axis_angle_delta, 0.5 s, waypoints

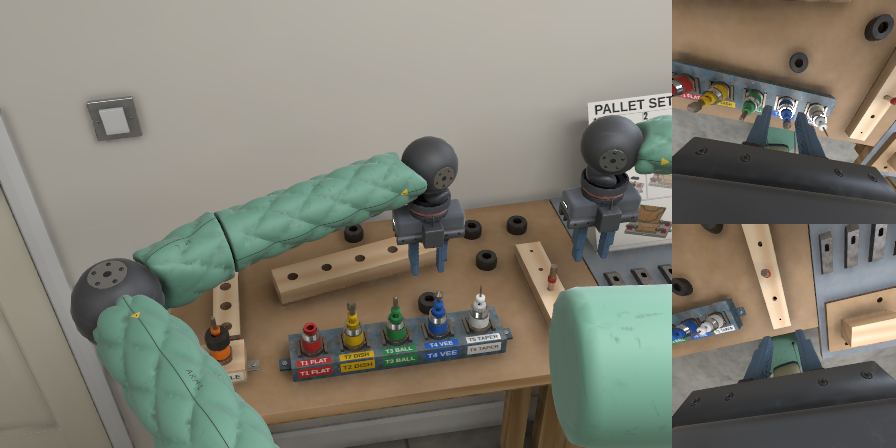R 602 -320 197, 0 0 -100, -21 -98 0, 33. L 705 -75 166, 0 0 -100, -20 -98 0, 33. Base. Camera -167 324 1041, 75 -21 -63, -32 -95 -7

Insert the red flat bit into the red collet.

right position: -4.3 -14.2 -1.7; rotation: -0.88 0.47 -0.11 0.4
left position: -0.9 -17.3 -2.6
base: 0.0 0.0 0.0
